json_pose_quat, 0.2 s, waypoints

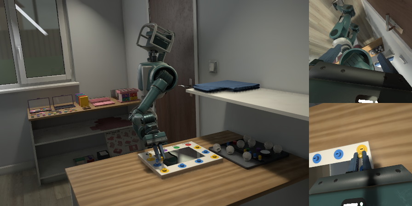R -80 -739 80, 18 -61 -77, -95 -30 1, 12. L 101 362 418, 14 -57 -81, 84 -37 40, 110. Base. Camera -273 -1961 618, 14 97 -21, 99 -15 -6
{"right": {"position": [-0.080, -0.739, 0.080], "rotation": [0.206, 0.759, -0.555, 0.271], "gripper": 0.012}, "left": {"position": [0.101, 0.362, 0.418], "rotation": [0.293, 0.822, 0.480, -0.087], "gripper": 0.110}, "base": [0.000, 0.000, 0.000]}

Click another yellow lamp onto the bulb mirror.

{"right": {"position": [-0.082, -0.741, 0.078], "rotation": [0.207, 0.757, -0.558, 0.270], "gripper": 0.000}}
